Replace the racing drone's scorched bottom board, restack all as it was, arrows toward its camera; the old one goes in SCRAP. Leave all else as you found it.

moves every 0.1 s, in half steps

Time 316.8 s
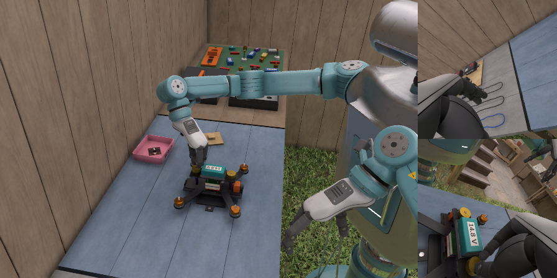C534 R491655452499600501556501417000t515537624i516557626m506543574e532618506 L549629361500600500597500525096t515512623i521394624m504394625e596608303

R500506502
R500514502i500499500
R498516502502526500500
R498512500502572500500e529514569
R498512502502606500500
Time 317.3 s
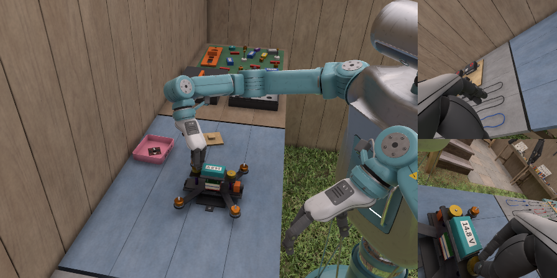C534 R491656451499600502535502407000t515538624i517555625m506543574e535620512 L550629361500600500597500525096t515512623i521394624m504394625e596608303

R497512504500618500500
R495512503500616500500
R497512504500610500500i499500500
R499512504500608500500i499501500
R499512504500608500500
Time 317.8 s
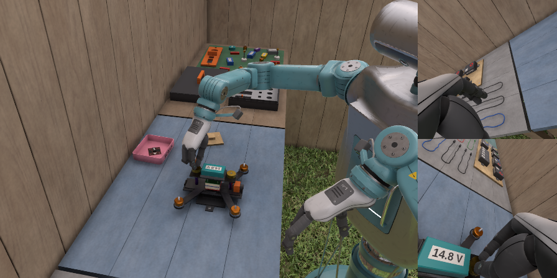C534 R490656452501600502432502427000t515538624i516556625m506543574e544620529 L549629361500600500597500525096t515512623i521394624m504394625e596609303

R499512506500608500500
R499512504500612500500
R499512504500618500500
R499512504500622500500
R501510504500620498500e461516408
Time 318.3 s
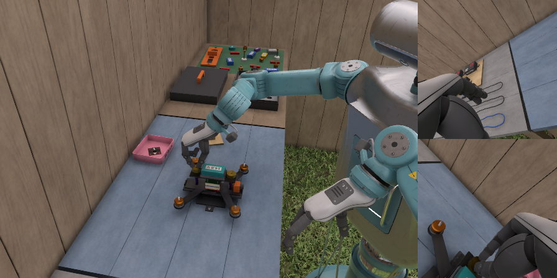C534 R490656452501600499403501522000t515538624i516556625m506543574e538623517 L549629361500600500597500525096t515512623i521394624m504394625e596608303

R502504502502584498500t501500500e471496433
R502494502502534500500
R502492502502468500500e506472531
R500494500500414500500
R500500498500386498500
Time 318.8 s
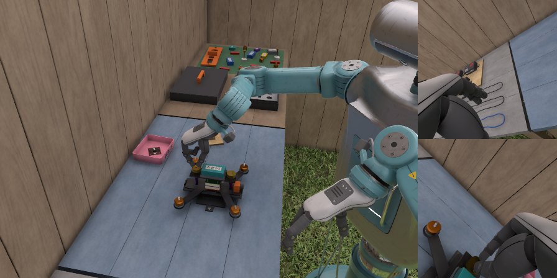C534 R490655452502600501400502509000t516538624i516556626m506543574e537619516 L549629361500600500597500525096t515512623i521394624m504394625e596608303

R500500498500380498500
R500498498498382500500
R502498498496388499500
R500498498498392500500
R500498498498394500500
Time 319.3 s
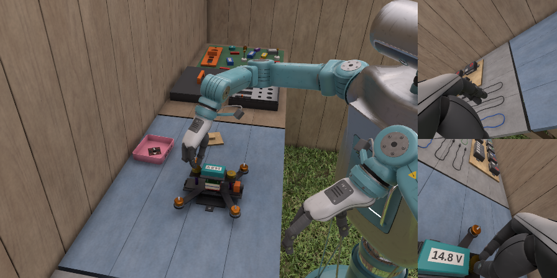C534 R490655452501600503441503419000t516538624i516556626m506543574e544618529 L549629361500600500597500525096t515512623i521394624m504394625e596608303

R500500498498394500500
R500500500498390500500
R500500500498384500500
R502500498500380500500
R502502498500390500500
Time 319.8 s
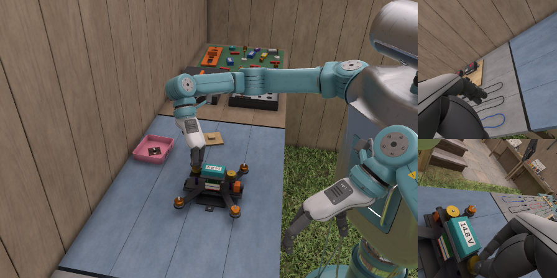C534 R490655452500600501539502408000t516538624i516556626m506543574e536619515 L549629361500600500597500525096t515512623i521394624m504394625e596608303

R502508498500432500500
R502516500502486500500
R499514504502550500500e519510551
R497512504502598500500e540512590
R498512502502616500500i500499500
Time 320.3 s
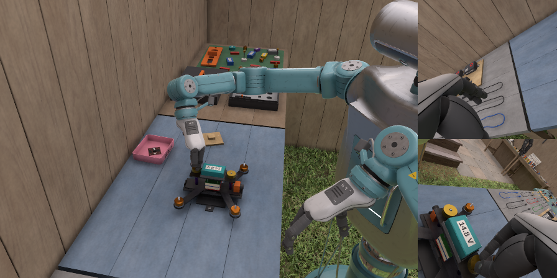C534 R490656452500600502513502401000t515539624i516558626m506543574e536619516 L549629361500600500597500525096t515512623i521394624m504394625e596608303

R500510502500618500500t500499501
R500510502498610500500i500498500
R500510502498602500500i500498499e526490542
R500512502500600500500t501499500i501497499e513490522
R500512502500602502500e501496504
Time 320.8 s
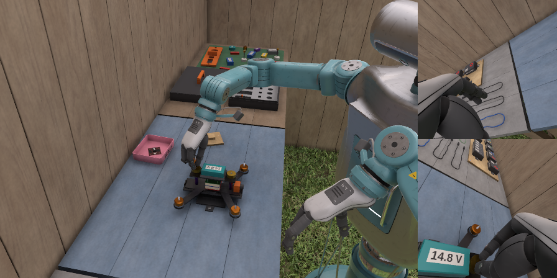C534 R490656452502600502427503432000t514538624i516557626m506543574e544617529 L549629361500600500597500525096t515512623i521394624m504394625e596608303

R502512502500604502500t502498500
R502512502498612502500
R500512502498618502500i500496499
R502512500500622502500t502499501
R502508500502612502500e460504413
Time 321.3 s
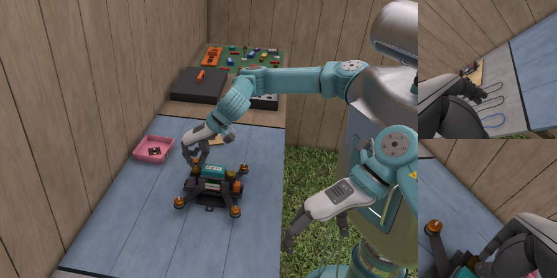C534 R490656453502600500404502528000t514538624i516557626m506543574e537620517 L549629361500600500597500525096t515512623i521394624m504394625e596608303

R502500500502570502500e473486446
R500494498500516502500
R500494498500452502500i500497499e514482540
R500496498500404500500i500500499
R500498500500382500500t500501499i500502500
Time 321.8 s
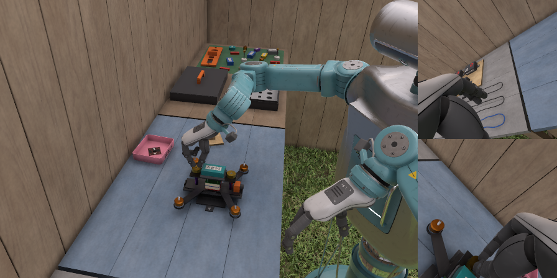C534 R490656452502600501400502502000t516537625i516553625m506543574e537616518 L549629361500600500597500525096t515512623i521394624m504394625e596608303

R500500498498378500500t499501500
R500498498498384500500t499501500
R500498498498390500500t499500500
R500498500496394499500
R500498500496398499500
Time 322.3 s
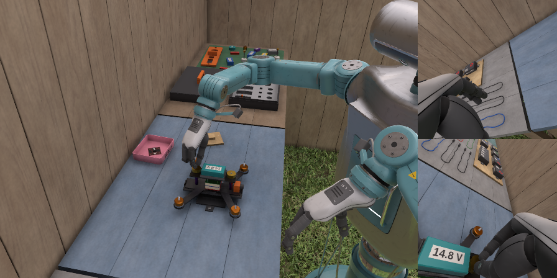C534 R490655452502600502446503416000t515538625i516555625m506543574e544615530 L549629361500600500597500525096t515512623i521394624m504394625e596608303

R500500500498398500500
R500500498500394500500
R502500498500388500500
R502500498500382500500
R502502500498394500500
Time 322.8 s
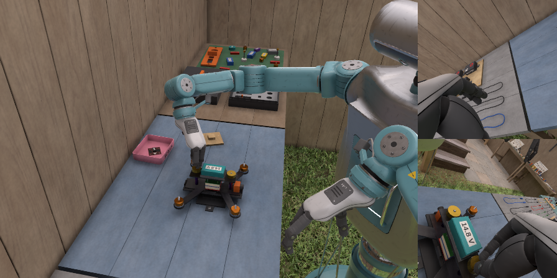C534 R490655452500600501541501409000t515538624i516555625m506543574e535617515 L549629361500600500597500525096t515512623i521394624m504394625e596608303

R502510500500438500500
R500516500502494500500
R500512502502556502500e520508555
R498512502502598500500e541508593
R497512504502614500500i499501501
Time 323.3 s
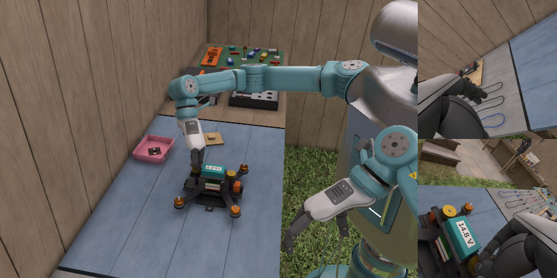C534 R490656452500600502512502401000t514538624i517555625m506543574e536617517 L549629361500600500597500525096t515512623i521394624m504394625e596608303

R497512504500614500500
R499512504500608500500
R497512504500602500500i499502501e525484540
R497514506500600500500i499503501
R499514506500600500500
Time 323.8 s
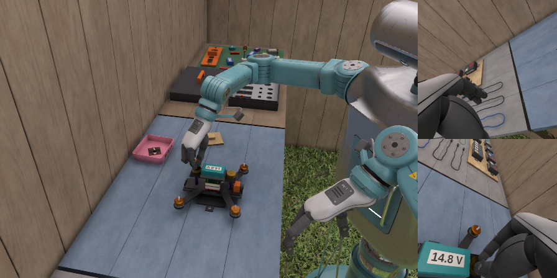C534 R490656452502600501427502432000t515537624i516554625m506543574e544614530 L550629361500600500597500525096t515512623i521394624m504394625e596609303

R499514506502604500500i499504501
R499514504502612500500
R499514504502620500500i499504501
R501514504500624500500i499505501e457512419
R501510504502612502500e461508418
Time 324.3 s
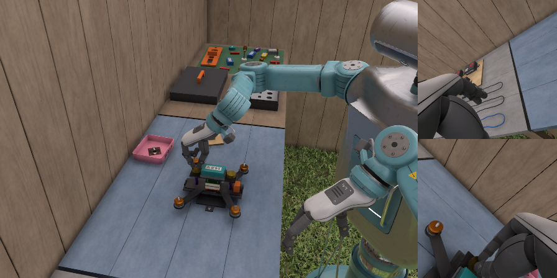C534 R490656452502600499404502528000t515537624i516554625m506543574e536616517 L549629361500600500597500525096t515512623i521394624m504394625e596609303

R501502504502568502500
R502496502502516500500i499506501
R500494502500452500500
R500496500498404500500i500500499
R502498500498382500500i500497499
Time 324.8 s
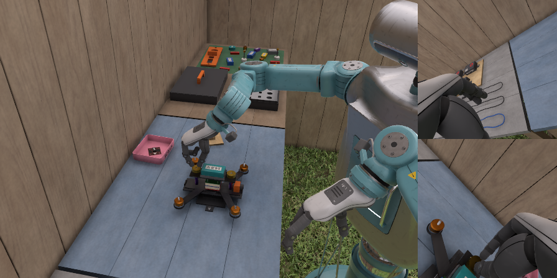C534 R490656453502600501400502502000t515537624i516558626m506544574e537616519 L549629361500600500597500525096t515512623i521394624m504394625e596609303

R500500498500380500500
R501498496498386500500i500498500
R500498498498394500500
R500498500498398500500
R500498500498398500500
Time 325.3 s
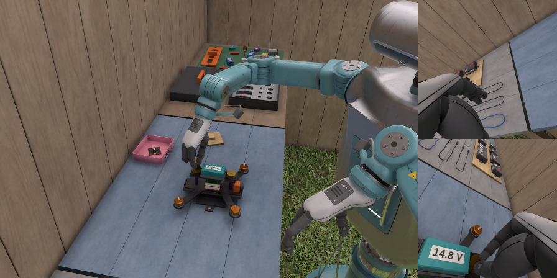C534 R490656452502600503444503417000t515537624i516556625m506543574e544615530 L549629361500600500597500525096t515512623i521394624m504394625e596609303

R500500498496414501500
R500500498496452501500
R502500498500484500500
hold
R500500500
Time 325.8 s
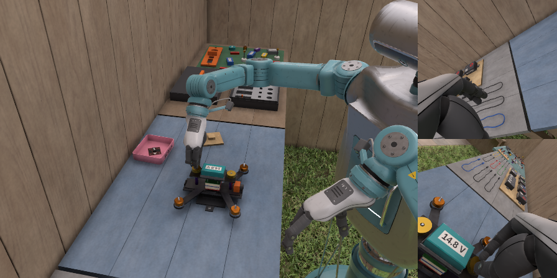C534 R490655452501600502472502404000t515537624i516556625m506543574e542616527 L549629361500600500597500525096t515512623i521394624m504394625e596609303

R500502502500484500500
R500500500502442500500
R498500498502406500500
R498500498500388500500e454492413
R502502498498392500500
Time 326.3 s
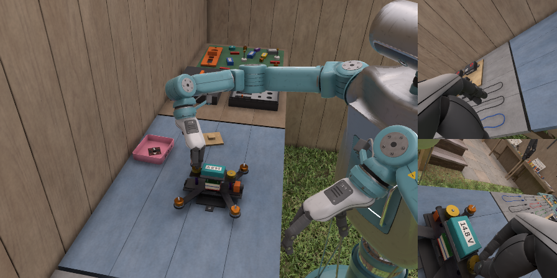C534 R490655452499600502538502408000t515537624i516556625m506543574e535617516 L549629361500600500597500525096t515512623i521394624m504394625e596608303

R502508498500432500500
R500516500502486500500
R498514502502550500500
R497512504502596500500
R499512504500614500500e549504598
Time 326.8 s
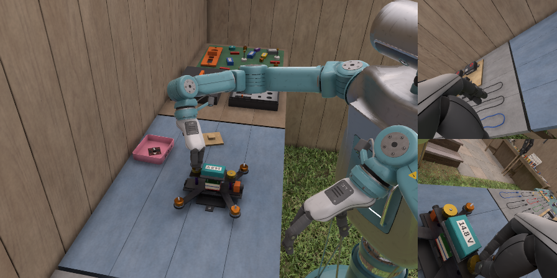C534 R490656452499600502524503403000t514538624i516557626m506543574e536617516 L549629361500600500597500525096t515512623i521394624m504394625e596608303

R500510502500614500500
R500510502498608500500
R500510502498602502500t502499501i500498500
R502512502498600502500
R502512500498602500500
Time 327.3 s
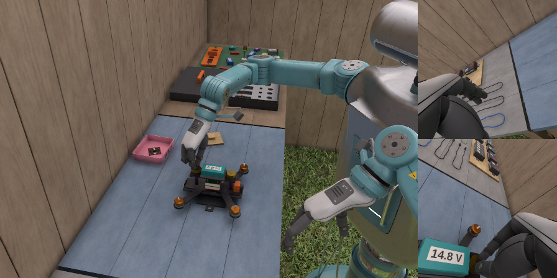C534 R490656452501600503428502431000t514539624i516557626m506543574e544615530 L549629361500600500597500525096t515512623i521394624m504394625e596609303

R502512500498604500500t503498500i501497499
R500512500498610502500
R500512500498618502500
R502512500500622502500t503499501
R502510498500614502500t504499501i500498499
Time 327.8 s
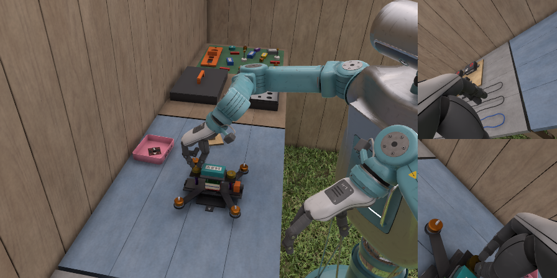C534 R490657453502600500404502526000t514537624i516556626m506543574e537618518 L549629361500600500597500525096t515512623i521394624m504394625e596608303

R502500498500574502500
R500494498500522502500
R498492498500458502500
R500494498500408502500t499501500
R502498498500384500500t498501500i500501501
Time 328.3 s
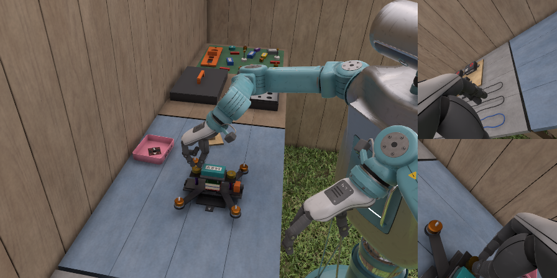C534 R490656452502600501400502505000t517537625i516554625m506543574e537619517 L549629361500600500597500525096t515512623i521394624m504394625e596608303

R502500498500378500500
R500500498498384500500
R500498498498390500500
R500500498498394500500
R500500500498398500500
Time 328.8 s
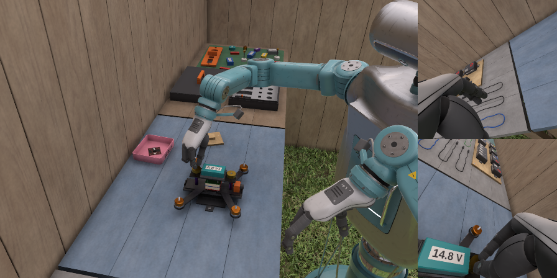C534 R490656452501600503444503417000t516537625i516556626m506543574e544617529 L549629361500600500597500525096t515512623i521394624m504394625e596608303

R500500500498398500500
R500498498498394500500
R502500498500388500500
R502500500500384500500
R502502500500392500500e455482407
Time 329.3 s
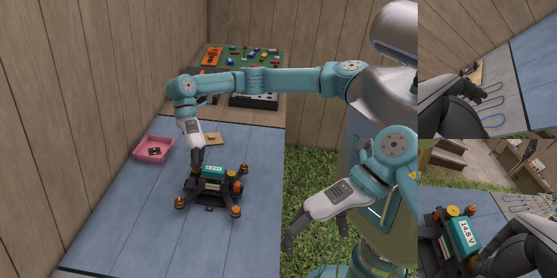C534 R490656452499600501538501408000t516537625i516555626m506543574e536618515 L549629361500600500597500525096t515512623i521394624m504394625e596608303

R500508498500432500500
R500514500502486500500
R499514504502550500500
R497514504502596500500i499501500
R497514506502614500500i499502500
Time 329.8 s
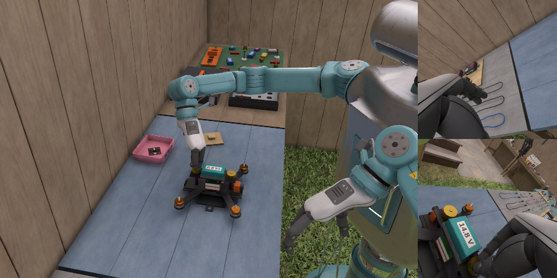C534 R491656451500600502514502401000t515537625i516555626m506543574e536618516 L550629361500600500597500525096t515512623i521394624m504394625e596608303

R495514505502614500500t500501499e545498581
R495514503500608500500e538490562
R497512504500602502500i499502500
R499512506500600502500e515492522
R499512506500602500500i499503500e501494504
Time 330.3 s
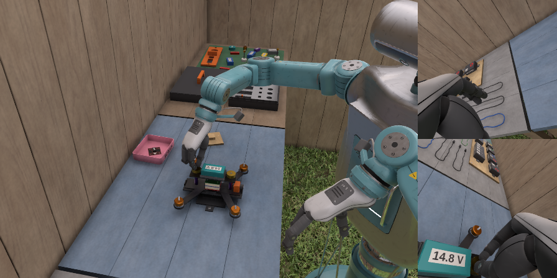C534 R490656452501600501428502431000t515538624i516555625m506543574e544616530 L549629361500600500597500525096t515512623i521394624m504394625e596608303

R499512506500604500500i499503501e488500484
R499512506500612500500
R499512506500620500500
R499512504500622500500t500506498i501495498m500500498
R501510504502614500500t501512496i502490496m500500497
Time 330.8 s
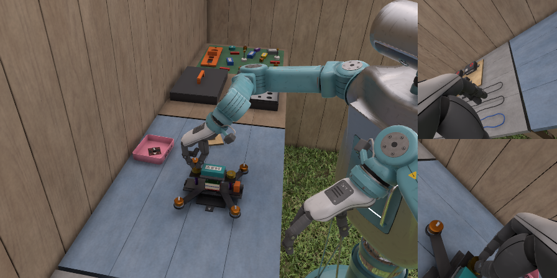C534 R490657452502600499404502526000t515541623i517553624m506544573e537618518 L549629361500600500597500525096t515512623i521394624m504394625e596609303

R504502503502574500500t501513496i502489496m500500497
R504492501502522502500t501512496i501490496m500500497
R500492500500458502500m500500497
R498494500500408500500t500495501i500503501m500500502
R500498500500382498500m500500502
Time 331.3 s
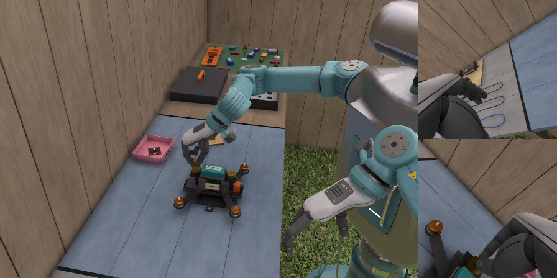C534 R490656452502600501400502505000t515541623i517554624m506544571e537619517 L549629361500600500597500525096t515512623i521394624m504394625e596608303

R502500498498378500500
R503500496498384500500t500498501m500500502
R500498498498390500500i499501501e523486536
R500498500498394500500m500500502
R500498500498398500500
